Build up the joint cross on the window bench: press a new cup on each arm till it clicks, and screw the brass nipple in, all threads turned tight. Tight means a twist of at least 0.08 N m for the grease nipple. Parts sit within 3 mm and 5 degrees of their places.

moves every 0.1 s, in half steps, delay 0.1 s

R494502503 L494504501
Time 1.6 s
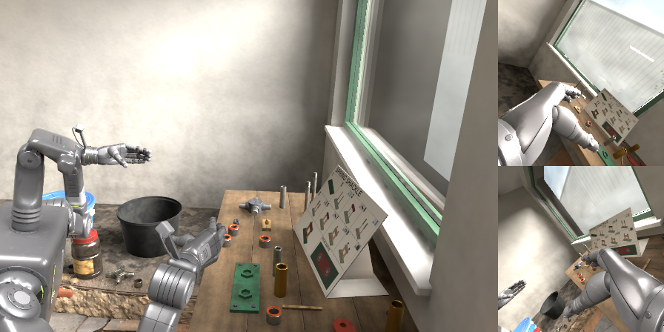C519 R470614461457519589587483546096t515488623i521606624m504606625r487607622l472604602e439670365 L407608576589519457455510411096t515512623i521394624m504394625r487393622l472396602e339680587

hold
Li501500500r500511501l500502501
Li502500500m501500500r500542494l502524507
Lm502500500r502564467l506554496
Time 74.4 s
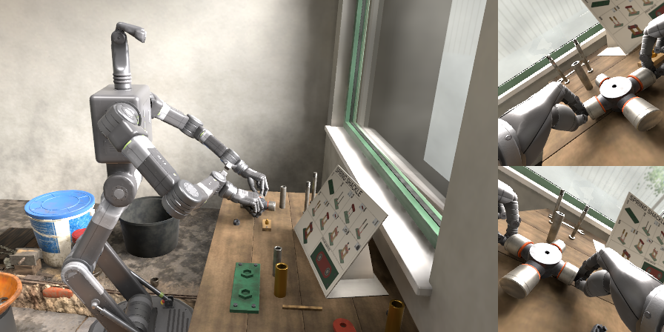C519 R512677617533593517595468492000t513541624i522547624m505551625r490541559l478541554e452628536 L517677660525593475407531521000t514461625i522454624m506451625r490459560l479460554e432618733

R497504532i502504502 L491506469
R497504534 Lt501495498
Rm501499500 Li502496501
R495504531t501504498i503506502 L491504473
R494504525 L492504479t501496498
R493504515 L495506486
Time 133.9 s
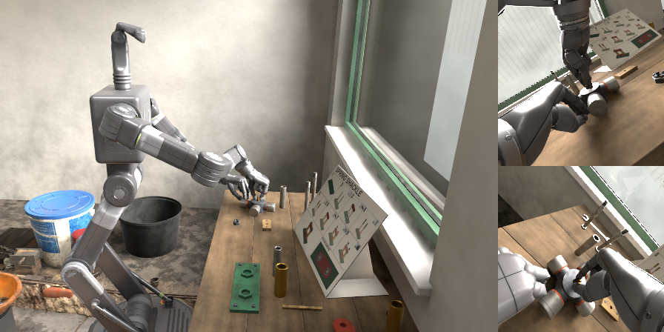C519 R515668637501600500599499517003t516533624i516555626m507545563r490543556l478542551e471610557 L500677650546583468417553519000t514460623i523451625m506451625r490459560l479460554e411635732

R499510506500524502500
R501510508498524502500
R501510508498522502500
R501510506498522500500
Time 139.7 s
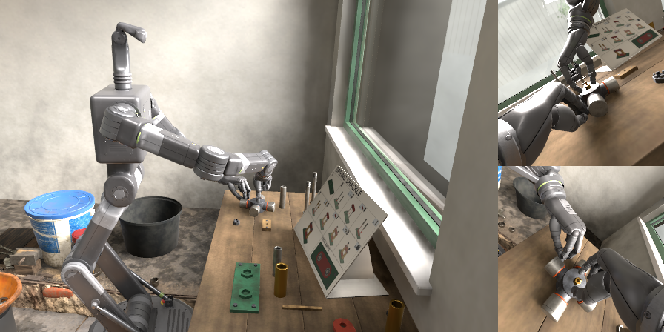C519 R514668638500600501496499600015t515526624i515568626m506544574r490540566l479539560e473604555 L500677650546583468417553519000t514459624i523451625m506450625r490459560l479460554e411635732

R500506502500510500500i500498499
R502506500500514500500
R502506500500514500500e501486486
R502506502498514500500t501500500
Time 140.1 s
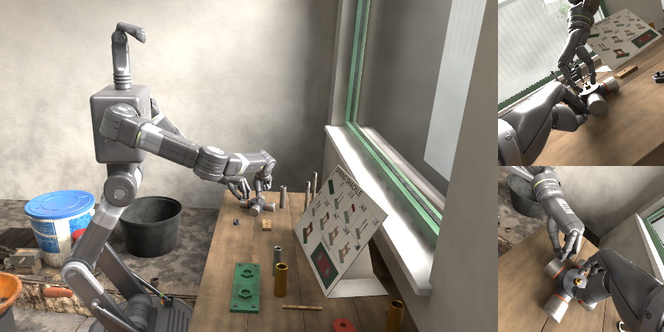C519 R514668638500600501502499600014t514527624i515566625m506544574r490540566l479539560e473603554 L500677650546583468417553519000t514459624i523451625m506450625r490459560l479460554e411635732

R500506502498512500500t501499500i500501500
R500508502500512500500
R500508500500512500500t502499500
R500508500500514500500i500501501
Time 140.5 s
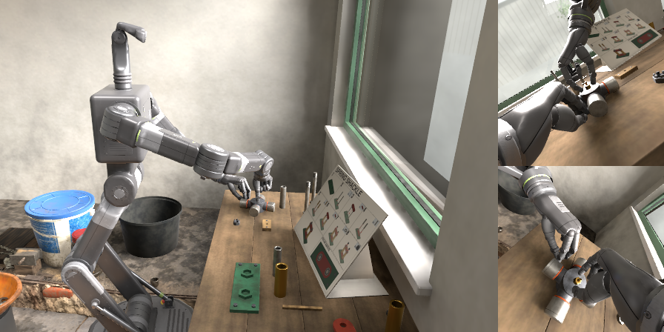C519 R514668638500600500511500599013t514527624i515566625m506544574r490540566l479539560e473601552 L500677650546583468417553519000t514459624i523451625m506450625r490459560l479460554e411635732

R500508500500514500500
R500508502500512500500
R502510502498512500500
R502510500498512500500i499502500
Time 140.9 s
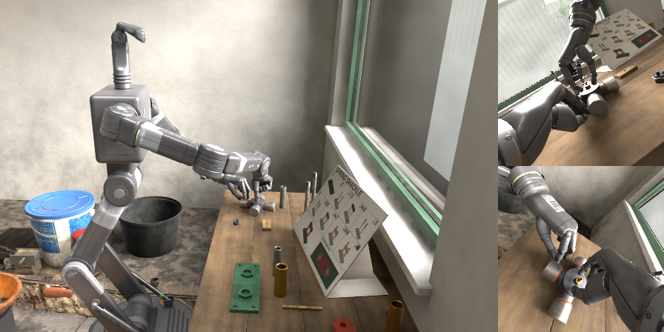C519 R514668638500600501520499598014t516526624i515566625m506544574r490540566l479539560e473601551 L500677650546583468417553519000t514459624i523451625m506450625r490459560l479460554e411635732

R502510500498514500500t499500500
R502510500498514500500
R502510500498514500500i499503501
R504510500498514500500
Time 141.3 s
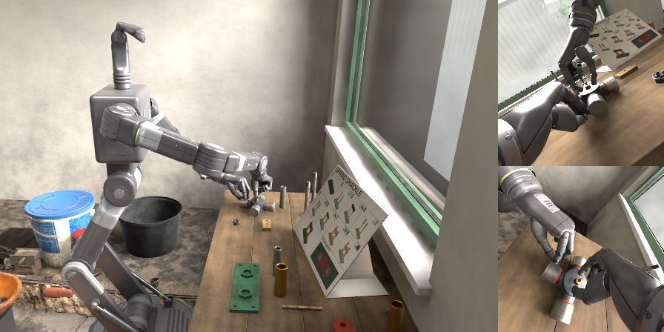C519 R514668638500600500528500596014t515526624i515566625m506544574r490540566l479539560e473599550 L500677650546583468417553519000t514459624i523451625m506450625r490459560l479460554e411635732

R502512498498512500500
R504512498498512500500e504486498
R504512498498510500500i499503500
Rt500504500i500495500
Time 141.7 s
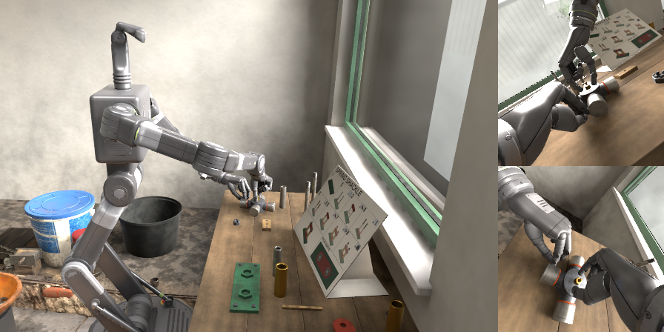C519 R514668638500600501536499593014t515526624i515567626m506544574r490540566l479539560e473598549 L500677650546583468417553519000t514459624i523451625m506450625r490459560l479460554e411635732

hold
hold
Rt501504500i501493499
Rt500503500i501493499
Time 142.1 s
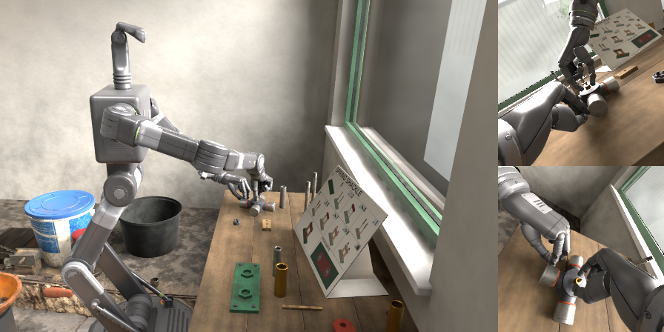C519 R514668638501600501538499592009t515530624i515564626m506544574r490540566l479539560e474597549 L500677650546583468417553519000t514459624i523451625m506450625r490459560l479460554e411635732

Rt500503500
Rt500498500i501495500
R500512500i501496500
Rt500505498i500495498l500500499
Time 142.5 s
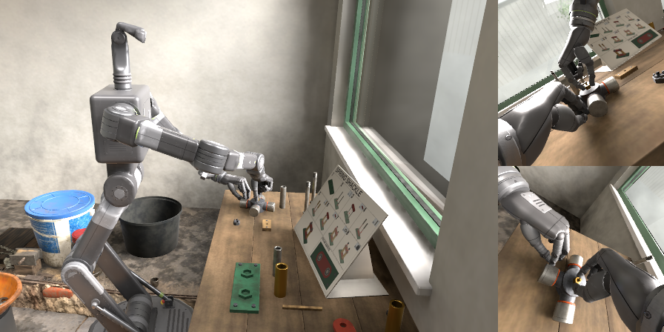C519 R514668638501600500538499592005t515531624i516559626m506544574r490540566l479539560e474597549 L500677650546583468417553519000t514459624i523451625m506450625r490459560l479460554e411635732

R500512500498500502500t502518494i503484493m500500497r500500498l500500498
R498512498t503528489i505475487r500500497l501500497
Rt503529488i505473486m500500497
R498510500498504500500m500500497r500500497l501501497
R498510500498512500500i505474487m500500497r500500497
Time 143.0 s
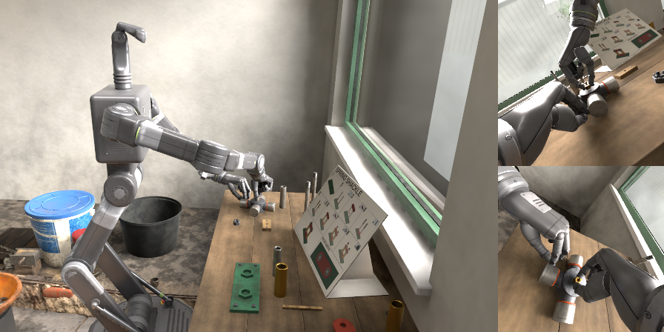C519 R514668638500600501539499592001t515534623i516557625m507544572r491540563l479539557e474597549 L500677650546583468417553519000t514459624i523451625m506450625r490459560l479460554e411635732

R498510500498520502500m500500497l500500498
R498512500498522502500m500500497r499500497l500500498
R500510500498522502500
R500510500498522500500t505527489m500500497r500501497l500501498
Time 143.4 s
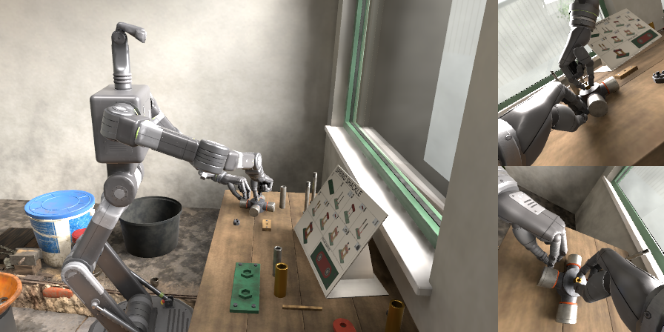C519 R514668638500600501549499587001t514534623i517557625m507544568r490540560l479540555e474597549 L500677650546583468417553519000t514459624i523451625m506450625r490459560l479460554e411635732

R500510500498522500500
R500510498498522500500t507527489m500500497r500501498l500501498
R500510498498524502500
R500510500498524500500
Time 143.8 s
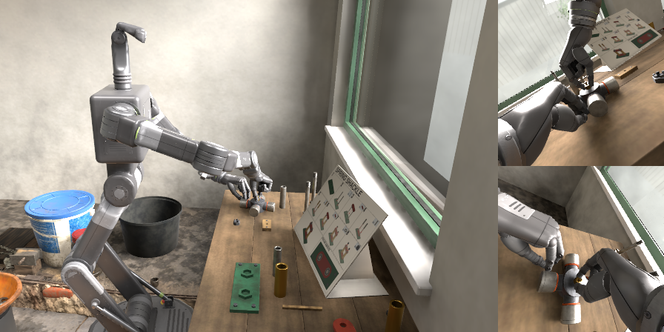C519 R514668638500600500561499579001t512535623i517557625m507544565r490541557l479541552e473598549 L500677650546583468417553519000t514459624i523451625m506450625r490459560l479460554e411635732

R500512500498522500500m500501498r500501499l500501499
R500510500498522500500
R500510500498524502500t508527488r500502499
R500510500498524502500
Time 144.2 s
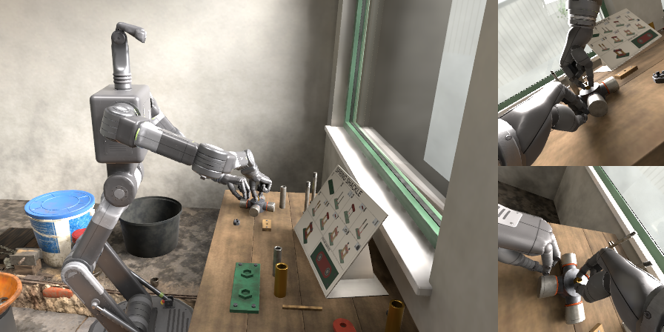C519 R514668638501600500572499569001t512535623i517557625m507545563r490542556l478542551e473600549 L500677650546583468417553519000t514459624i523451625m506450625r490459560l479460554e411635732

R500510500498522500500e501502506
R500512500498522500500
R500512500498524500500t509527488
R500510500498524502500
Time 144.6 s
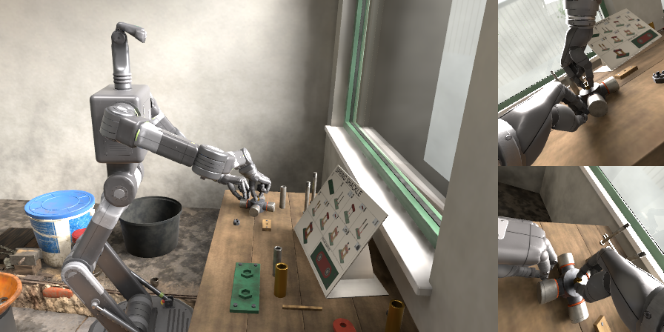C519 R514668638500600500582499557001t513535623i517557625m507545562r490543556l478542551e473602550 L500677650546583468417553519000t514459624i523451625m506450625r490459560l479460554e411635732

R500510500498518502500
hold
R498510500498504500500
hold
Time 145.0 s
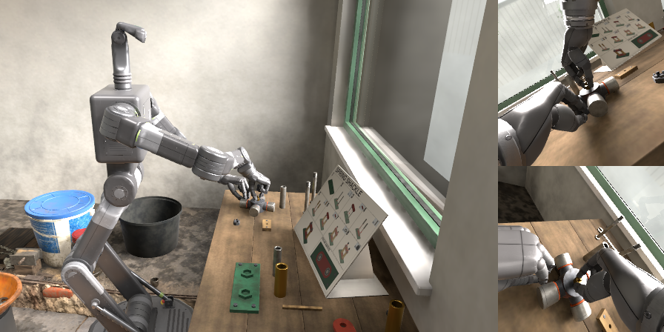C519 R514668638500600500588500547002t513535623i517557625m507545562r490543556l478542551e472603552 L500677650546583468417553519000t514459624i523451625m506450625r490459560l479460554e411635732

hold
R500510500498514502500t509527488
R498510500498530502500
R498510502498538500500
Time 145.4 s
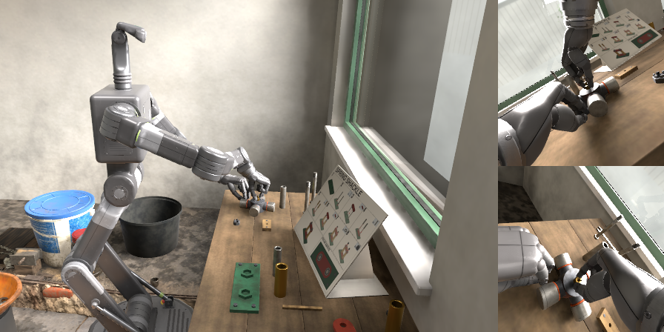C519 R514668638500600500590500544002t514535623i517557625m507545562r490543556l478542551e472604552 L500677650546583468417553519000t514459624i523451625m506450625r490459560l479460554e411635732

R498512502498538500500
R498512502498534502500e502506524
R498512502498528502500
R498512502498524502500
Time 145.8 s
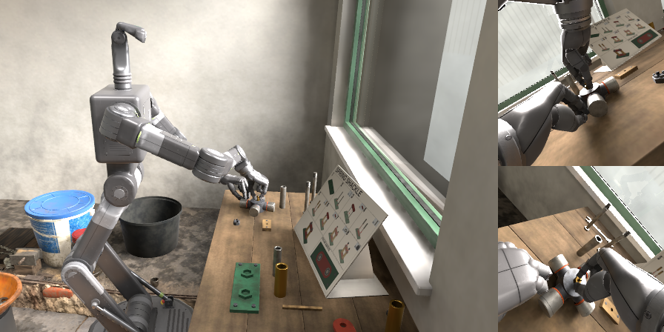C519 R514668638501600500598499521002t514534623i517557625m507545562r490543556l478542551e472606557 L500677650546583468417553519000t514459624i523451625m506450625r490459560l479460554e411635732

R498512502498524502500t510528488i504475488
R498512502498524502500
R498512502498524500500
R498512502498524500500
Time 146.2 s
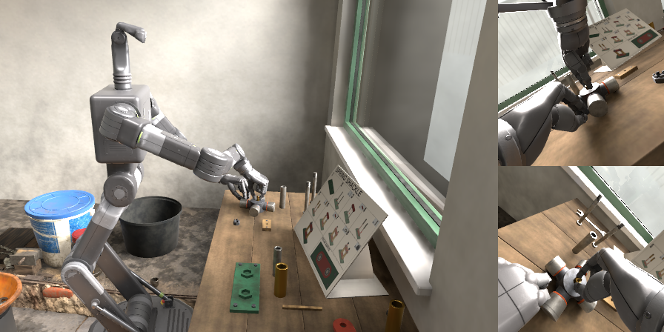C519 R514668638500600500600500505002t513535623i517557625m507545562r490543556l478542551e472607560 L500677650546583468417553519000t514459624i523451625m506450625r490459560l479460554e411635732

R498512502498524502500
R498510502498524502500
R498510502498524502500t512528487
R498512502500524502500
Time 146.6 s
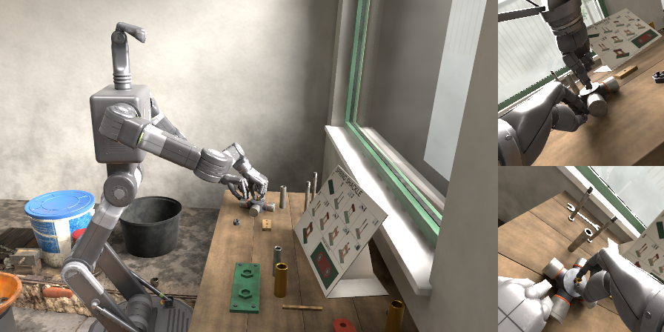C519 R514668638501600500599499490001t512535623i517557625m507545562r490543556l478542551e472609564 L500677650546583468417553519000t514459624i523451625m506450625r490459560l479460554e411635732

R498510502500524502500e500500520
R498510502498524502500
R500510502498524502500t514528487i504476488
R500510502500524502500
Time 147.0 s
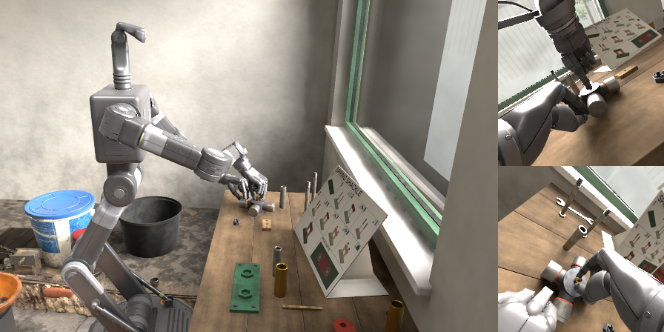C519 R514668638501600500597499475001t512534623i517556625m507545562r490543556l478542551e472610568 L500677650546583468417553519000t514459624i523451625m506450625r490459560l479460554e411635732

R500510502500526500500
R500510504498526500500
R500510504498524502500t516529487
R500510504500524502500
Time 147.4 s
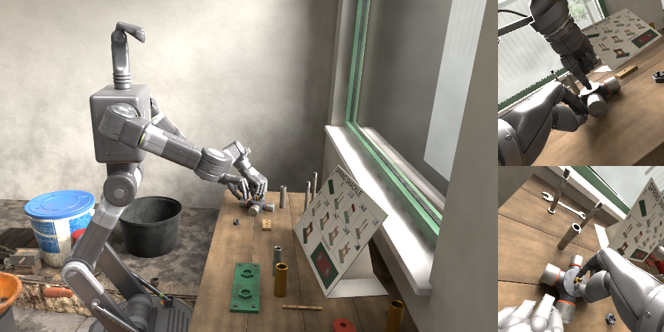C519 R514668637501600500591499459001t511534623i517556624m507545562r490543556l478542551e471611572 L500677650546583468417553519000t514459624i523451625m506450625r490459560l479460554e411635732

R500510504500524502500
hold
Rt518529486i504477489
hold
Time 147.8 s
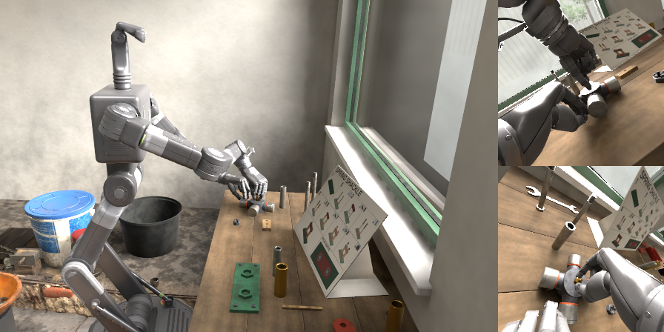C519 R514668637500600500585500447001t511534623i517556624m507545562r490543556l478542551e470612576 L500677650546583468417553519000t514459624i523451625m506450625r490459560l479460554e411635732

hold
hold
Rt519530486i504478490
hold
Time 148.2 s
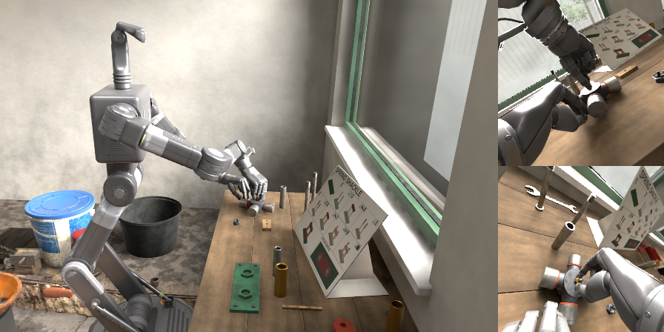C519 R514668637500600499585500447002t510534623i516556624m507545562r490543556l478542551e470612576 L500677650546583468417553519000t514459624i523451625m506450625r490459560l479460554e411635732

hold
R503510506500502500500i503477489
R503510508
Rt514522492i502482493
Rt504506498i500495498
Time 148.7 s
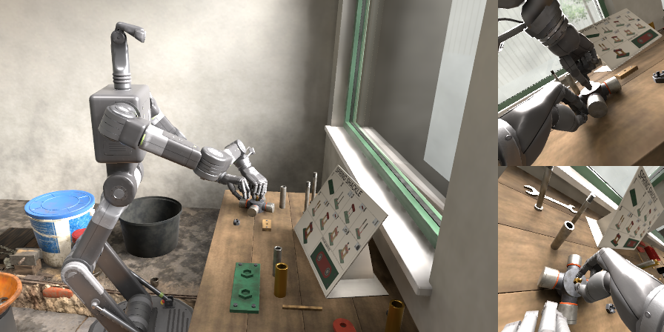C519 R514668637501600499585499447001t511534623i518556624m507545562r490543556l478542551e470612576 L500677650546583468417553519000t514459624i523451625m506450625r490459560l479460554e411635732

Rt500499500i499501500
Rt500498500i498502500
Rt502498500i499503500
Rt503497500i500503500
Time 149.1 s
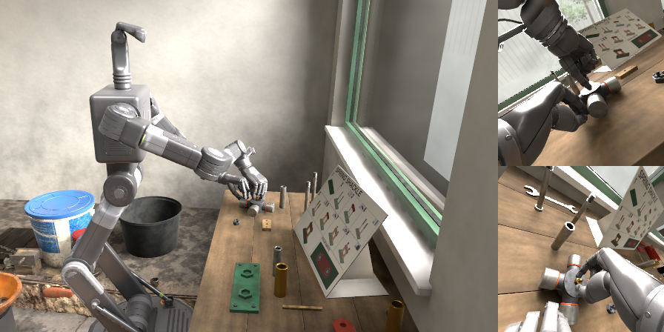C519 R514668637501600499584499447004t509532623i518557624m507545562r490543556l478542551e470612576 L500677650546583468417553519000t514459624i523451625m506450625r490459560l479460554e411635732

R500510504t504493501i499508501m500499502r500499502l500499501
Rt506491501i498512501m500499507r500498504l501498503
Rt507491502i497514501m500498507r500497505l501498506
Rt507492502i497513501m500499507r500499506l500500504
R500504502i497510501m500500505l500499503 L501500506
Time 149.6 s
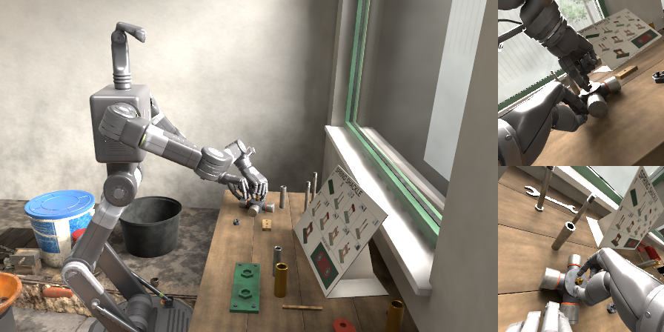C519 R514668638501600499584499447013t513527623i517565624m507544568r490541559l479540554e470612576 L500677650546583468417553519000t514459624i523451625m506450625r490459560l479460554e411635732

R500482498t503497501i498503501m500501505r500500505l500499504 L492486517500498500500
R499458486498494498500t500509499i501492499m500500502r500500503l501499503e516472472 L485468534502496502500
R498444456495482492500t500523494i504479495m500500498r500500499l501500500e518466432 L485452556507490505500
R495450426493472489500t500525493i504477494m500500498e514464396 L491444573509484507500
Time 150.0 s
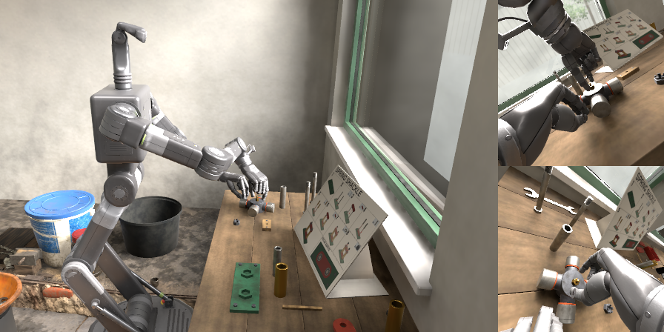C519 R514664636501600499585499448019t517524624i514572625m507544574r490540565l478539559e471610574 L498674653546583469417553518000t514459624i523451625m506450625r490459560l479460554e410633735

R493462404493466487500t500506498i501494498e502466375 L500442582511480511500
R495470398493464485500t498477504i498521504m499500502r500500501l500500501e491464364 L506442586513476513500t500498500i500500499m500500499
R495476398495462484500t498463504i497533504l500500502e477464364 L508440588513476513500t499508502i502490502m501490502r500500502l500500502
R493478398495462484500t498467503i498529503m500500502r500500502e465462365 L506442588513476513500t499526502i502472502m501473502r500500504l500501504
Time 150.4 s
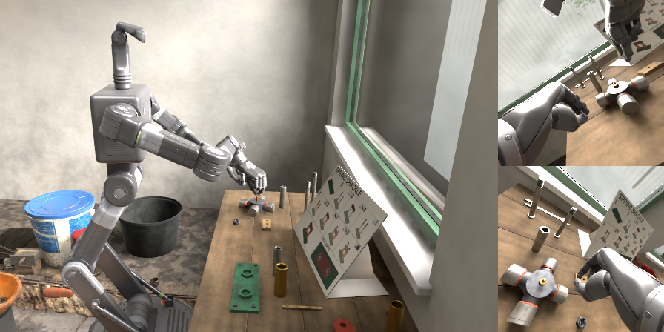C519 R513655619511599496594488467000t516537621i517560623m507543572r490541563l479539557e472604551 L497662668544588481412546510000t514459624i523451625m506450625r490459560l479460554e410620745

R492474396497462484500r500500502 L508440590513476513500t499535501i503464501m500469501r500501504
R493474398498464482500t500492500m500500501 L508446584513478513500t500530499i499472499m500470499r500500504
R494474396498464482500 L507454574511482511500i498483498l500500502
R493478400501464484500 L505466556507486509500t501506499m500491499
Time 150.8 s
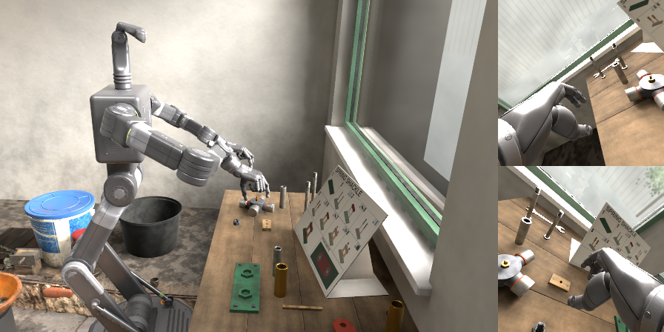C519 R511650598523597498597476493046t514505625i515589626m506543574r491541566l479539559e463597524 L498650686538592496408538500056t513490626i526417627m506419627r490460565l479461558e409609751

R494480414501470486500e406456396 L503484530
R496486434501476490500 L503496514
R501492466 Lt501500500
L504504504
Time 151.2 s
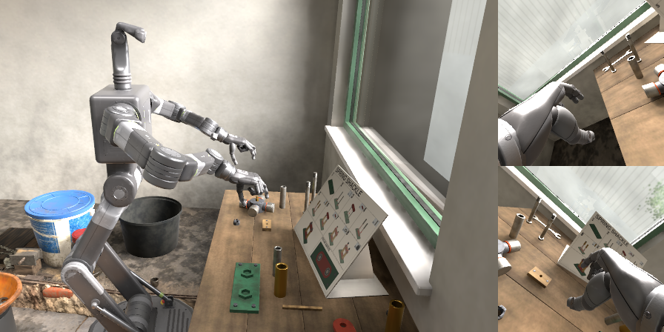C519 R510645581533594504593467513048t515504624i515589626m506543574r491541566l479539559e445590504 L498645693534594501406534495070t514496625i524411625m506411626r490459566l478461560e408605753

R502502504500500500500
hold
R502504502
hold
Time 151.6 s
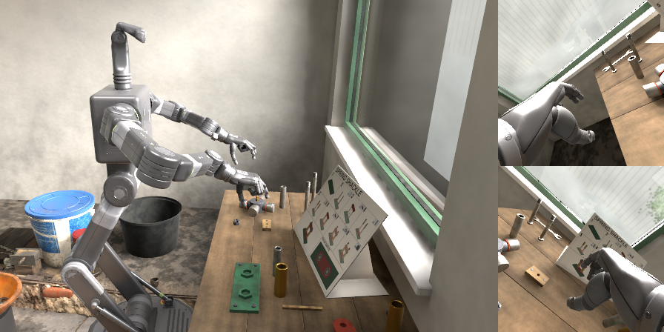C519 R510644579534594505593466515048t515504624i515589626m506543574r490541566l479539559e443589502 L498645693534594501406534495070t515496625i524411625m506411626r490459566l478461560e408605753

hold
hold
hold
hold
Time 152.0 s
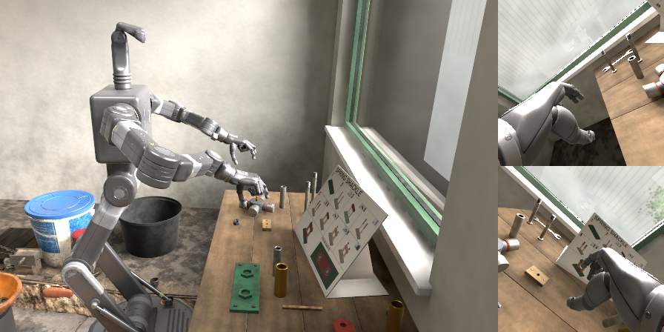C519 R510645579534594505593466515048t515504624i515589626m506543574r491541566l479539559e443589502 L498645693534594501406534495070t515496625i524411625m506411626r490459566l478461560e408605753

hold
hold
hold
hold
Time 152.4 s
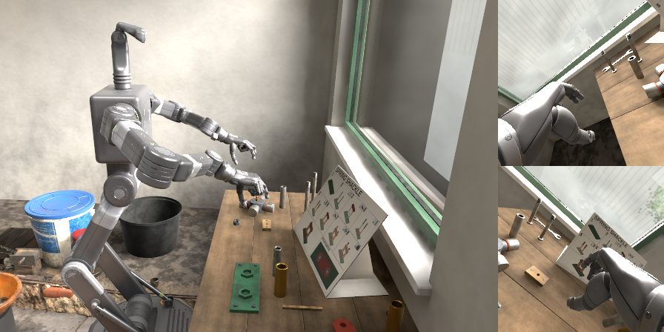C519 R510645579534594505593466515048t515504624i515589626m506543574r491541566l479539559e443589502 L498645693534594501406534495070t515496625i524411625m506411626r490459566l478461560e408605753

done
